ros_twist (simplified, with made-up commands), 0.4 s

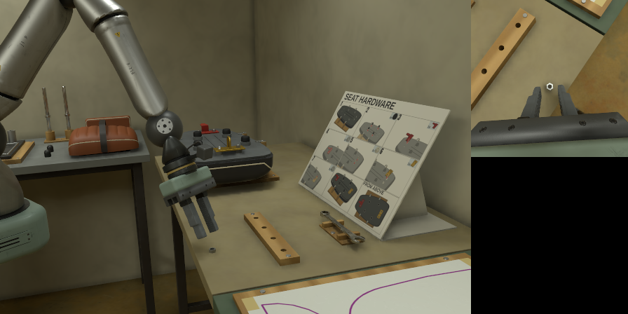R 313 -402 47, 6 -43 -90, -99 -13 0, 28. Base. Camera -273 -1050 418, 70 67 -25, 68 -73 -4

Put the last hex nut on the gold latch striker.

twist: {linear: {x: 0.004, y: -0.030, z: -0.063}, angular: {x: 0.00, y: 0.00, z: 0.02}}
gripper: {position: 0.028}
cmd_vel: {linear: {x: 0.000, y: 0.000}, angular: {z: 0.000}}
